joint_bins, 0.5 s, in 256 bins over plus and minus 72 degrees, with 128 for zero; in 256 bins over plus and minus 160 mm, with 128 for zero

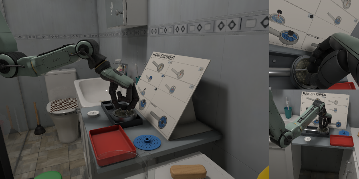R joints 1 12 94 2 -70 -3, 662 15 74, 0 0 -100, 100 3 0, 31, tips 19 31 148, 31 81 150, 8 81 149, -13 48 79. Torso joints 757. Base. Camera 826 -662 342, -16 95 -28, 99 16 -2

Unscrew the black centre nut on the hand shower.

113 132 123 85 114 202 69 128 128 128 128 128 128 128 128 128 128 128 128 128 128 128 128
